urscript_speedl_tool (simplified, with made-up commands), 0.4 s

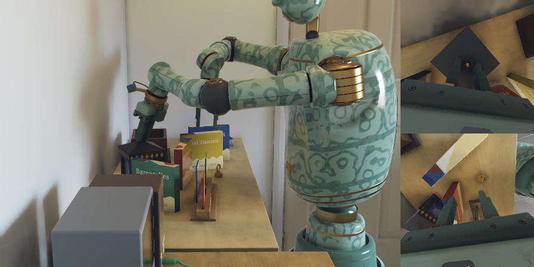R 19 370 1781, -6 100 -2, 100 6 -5, 46. L -184 384 1663, -34 92 19, 51 1 86, 25. Base. Camera 1310, 0 22 98, 100 0 0

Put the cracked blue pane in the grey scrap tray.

right: speedl(in_tool([0.000, -0.001, 0.001, 0.00, 0.00, 0.00]), a=5)
right: rq_move(149)
left: speedl(in_tool([0.014, -0.001, -0.032, 0.00, 0.00, 0.00]), a=5)
left: rq_move(212)
set_base([0.000, 0.000, 0.000])
